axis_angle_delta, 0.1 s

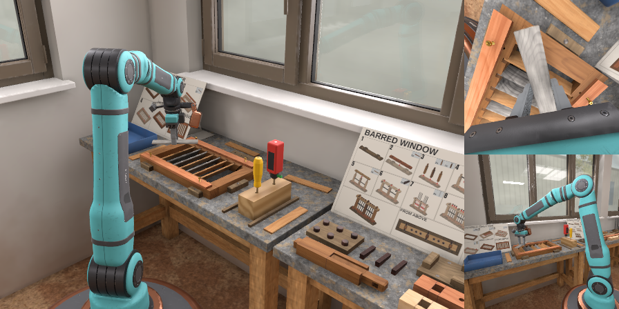R 695 0 90, -1 -1 -100, 99 17 -1, 35. Camera -942 -546 797, 90 17 -41, 18 -98 -1

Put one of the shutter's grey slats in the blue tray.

position: 4.6 6.6 0.1; rotation: 0.03 -0.03 -1.00 11.5; gripper: 2.5
